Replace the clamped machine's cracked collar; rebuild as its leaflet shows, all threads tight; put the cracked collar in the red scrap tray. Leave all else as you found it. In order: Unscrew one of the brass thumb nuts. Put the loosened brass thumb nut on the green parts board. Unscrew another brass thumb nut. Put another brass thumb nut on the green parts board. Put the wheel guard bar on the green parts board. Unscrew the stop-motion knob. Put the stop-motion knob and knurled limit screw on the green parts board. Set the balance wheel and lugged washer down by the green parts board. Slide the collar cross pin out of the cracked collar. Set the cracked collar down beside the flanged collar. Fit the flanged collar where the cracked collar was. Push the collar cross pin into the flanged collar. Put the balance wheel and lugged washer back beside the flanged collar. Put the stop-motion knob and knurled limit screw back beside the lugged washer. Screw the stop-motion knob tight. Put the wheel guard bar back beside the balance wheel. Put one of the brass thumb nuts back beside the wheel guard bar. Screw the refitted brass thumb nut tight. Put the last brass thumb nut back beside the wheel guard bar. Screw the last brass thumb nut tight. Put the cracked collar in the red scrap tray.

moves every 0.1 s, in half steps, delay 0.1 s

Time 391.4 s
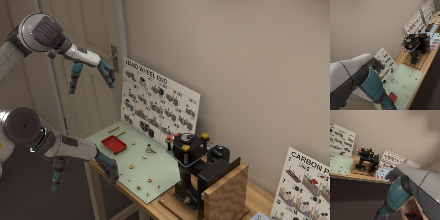C534 R439684449500600499596500526119t521486652i530630654m506630655e342662357 L424690580500600500404500472119t521514652i530370654m506370654e340679662

hold
R500496500 L500496500e504504500
R497484499e497486499 L498484501e519514498
R497470499e496472500 L497470499e528514494
R498458501e494460501 L497458499e531506490
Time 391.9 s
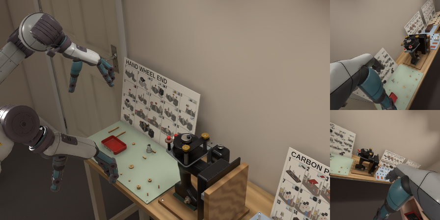C534 R438682448501600499597500526119t521486652i530630654m506630655e341660357 L424688580501600500404501472119t521514652i530370654m506370654e341680662

R498448501e495452503 L499448498e531498486
R500448500e493450503 L500448500502500499500e525490486
R500458500e494456501 L500458500e515484491
R500462500e496460500 L500462500e512482492
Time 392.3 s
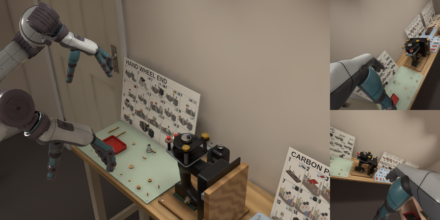C534 R438672449500600499597500526119t521486652i530630654m506630655e340651358 L424678580501600500404501472119t521514652i530370654m506370654e347680660

R500458500e494458501 L500460500500500500500e512480492
R500460500e494458501 L502460499e511480490
R500462500501500497500e496460500 L500462500e509478491
R500460500e495458498 L500460500e509476491
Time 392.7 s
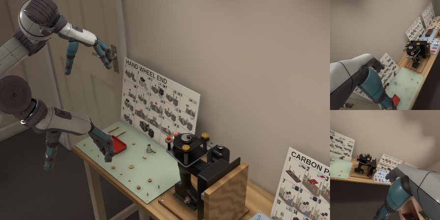C534 R438664449501600499596500526119t521486652i530630654m506630655e339642358 L424670580501600500404501472119t521514652i530370654m506370654e349676658

R501456497e496452502 L500456500e509474491
R502454499e495448504 L500454500e511472490
R500454500e497450504 L500456500e512474488
R500454500e497450504 L502456499e514476487
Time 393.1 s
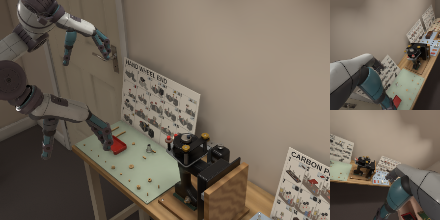C534 R438655448501600500596499526119t521486652i530630654m506630655e338633359 L423660580501600500404501472119t521514652i530370654m506370654e351671656

R500456500500500500500e497450504 L502456499e514478487
R503464501e499452503 L502464499e514484487
R503476501e502460499 L503476501e509488491
R503492501499500503500e504478498 L503492501501500502500
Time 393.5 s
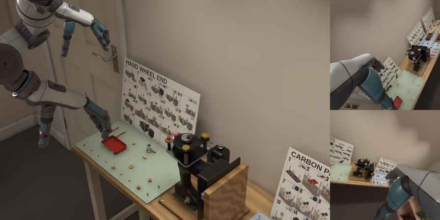C534 R438646449501600500596499526119t521486652i530630654m506630655e338622359 L424652579501600500404501472119t521514652i530370654m506370654e354667654

L503502501
hold
hold
hold
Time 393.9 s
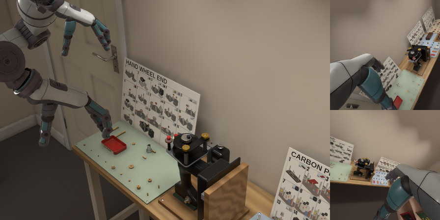C534 R439646449500600499596500526119t521486652i530630654m506630655e338619359 L424652580500600500404500472119t521514652i530370654m506370654e355666653

hold
B501499501
B502496502
B503493505
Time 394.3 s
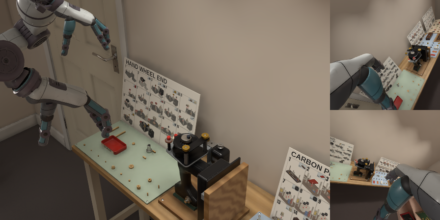C534 R439646449500600499596500527119t521486652i530630654m506630655e338619359 L424652580501600500404501472119t521514652i530370654m506370654e355666653

B505489507
B507486509
B509482511
B511479513
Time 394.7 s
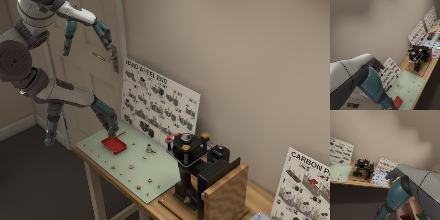C534 R443646448500600499596500528119t521486652i530630654m506630655e344619357 L426652579501600500405501470119t521514652i530370654m506370654e355666651

B512476516
B513474517
B514472519
B516469520
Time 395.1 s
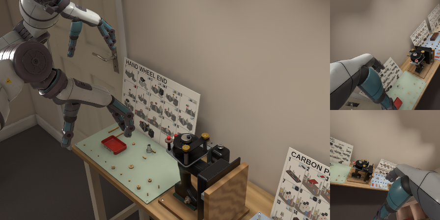C534 R453646448500600499594500533119t521486652i530630654m506630655e357619352 L430652577501600500406501466119t521514652i530370654m506370654e356666647

B517467522
B518465523
B519463524
B520461525
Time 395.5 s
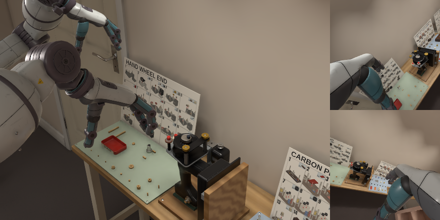C534 R467646448500600499592500539119t521486652i530630654m506630655e377619346 L436652576501600500408501460119t521514652i530370654m506370654e357666640

B521461526
B521460526
B521459526
B521459527
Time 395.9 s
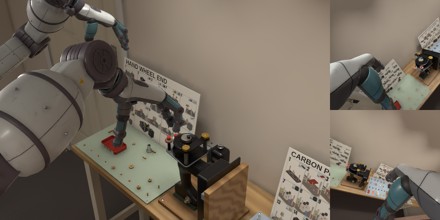C534 R484646449500600499589500545119t521486652i530630654m506630655e401619341 L443652574501600500412501453119t521514652i530370654m506370654e359666633

B521459527
B521459527
B521460526
B521461526
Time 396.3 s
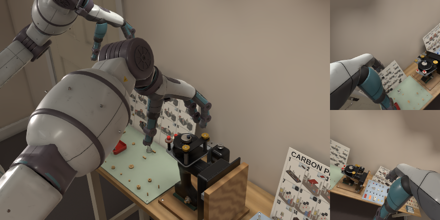C534 R500646451500600499585500552119t521486652i530630654m506630655e426619337 L450652573501600500415501447119t521514652i530370654m506370654e362666625

B520462525
B519463524
B518465523
B517467522
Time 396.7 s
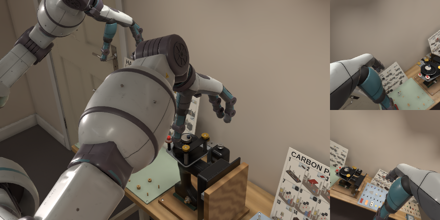C534 R516646454500600499581500558119t521486652i530630654m506630655e450619336 L457652572501600500419501441119t521514652i530370654m506370654e366666618

B516469521
B515471519
B513473517
B512476515
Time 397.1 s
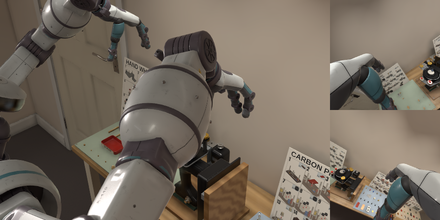C534 R528646458500600499578500563119t521486652i530630654m506630655e470619336 L462652572500600501423501436119t521514652i530370654m506370654e369666612

B510480513
B509483511
B507486509
B505489507
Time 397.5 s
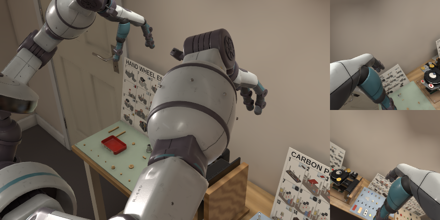C534 R536646460500600499576500566119t521486652i530630654m506630655e483619336 L466652572500600501425501433119t521514652i530370654m506370654e371666609

B504492505
hold
hold
hold
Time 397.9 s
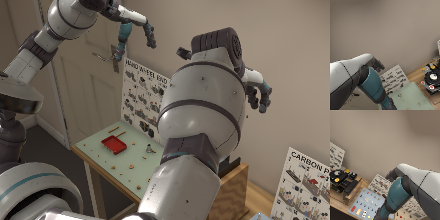C534 R539646461500600499575500566119t521486652i530630654m506630655e488619337 L468652572500600501426501433119t521514652i530370654m506370654e372666607

hold
hold
hold
hold
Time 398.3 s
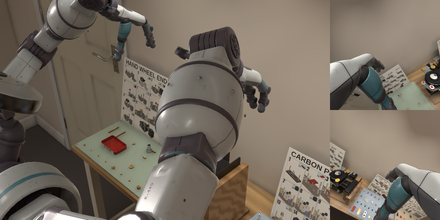C534 R538646461501600499575500566119t521486652i530630654m506630655e488619337 L467652572501600501426501433119t521514652i530370654m506370654e372666607

hold
R501500497
R502500495
R506502489
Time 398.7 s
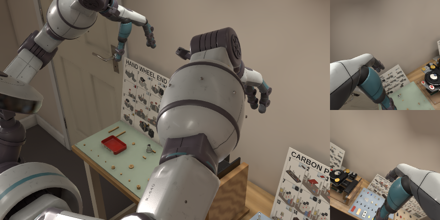C534 R538646461501600499575500566119t521486652i530630654m506630655e488620336 L467652572500600501426501433119t521514652i530370654m506370654e372666607

R510502484e498508490
R514504478501500502500e495510489
R515504475e495514485
R517506470501498502500e497520484
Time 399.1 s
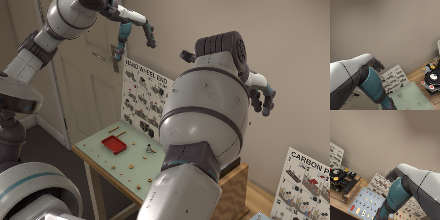C534 R540647457500600500575500566119t521486652i530630654m506630655e488622334 L467652572500600501426501433119t521514652i530370654m506370654e372666607

R520506467e498524481
R522510463499498503500e498526481
R523512460499498503500e498528481
R524514458500498504500e499532478
